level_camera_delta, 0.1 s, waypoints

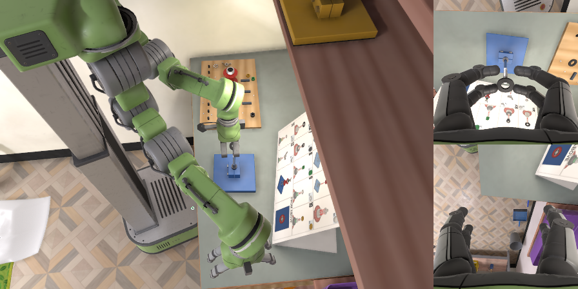R 20 800 165, 0 100 0, 98 0 20, 126, tips 18 -74 147, 18 74 147, -18 74 147, -18 -74 147. L -4 864 532, 0 100 0, -7 0 100, 20, tips 18 20 129, 18 -17 129, -18 -21 130, -18 21 130. Base. Camera 1062, -4 85 53, 100 5 0

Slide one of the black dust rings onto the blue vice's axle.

R499500500499500500500 L500534501501501483499t500500500i500500500m500504499r500496499 B500500500
